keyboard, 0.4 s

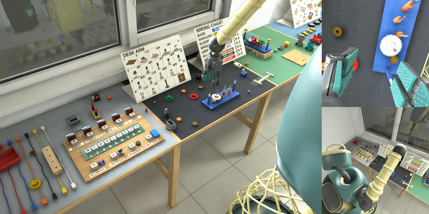R 285 877 1215, 0 100 0, 49 0 -87, 66. Base. Camera 1017, 0 66 75, 100 0 0

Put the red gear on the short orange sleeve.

> a65 f21 w19 e16
